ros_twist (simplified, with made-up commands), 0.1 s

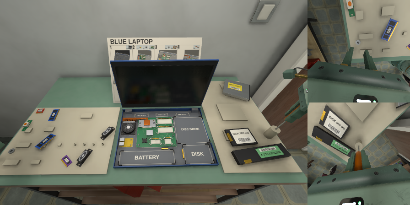R 424 -474 136, 0 -1 -100, 84 -55 0, 16. L 364 531 82, 0 0 -100, -30 -95 0, 32. Base. Head -1 47. Camera 151 -1 508, 68 -1 -73, -1 -100 0

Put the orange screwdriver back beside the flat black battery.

right_twist: {linear: {x: -0.002, y: -0.001, z: -0.006}, angular: {x: 0.00, y: 0.00, z: 0.00}}
right_gripper: {position: 0.013}
left_twist: {linear: {x: 0.000, y: 0.000, z: 0.000}, angular: {x: 0.00, y: 0.00, z: 0.00}}
left_gripper: {position: 0.032}
cmd_vel: {linear: {x: 0.000, y: 0.000}, angular: {z: 0.00}}
head: {pan: 0.00, tilt: 0.00}
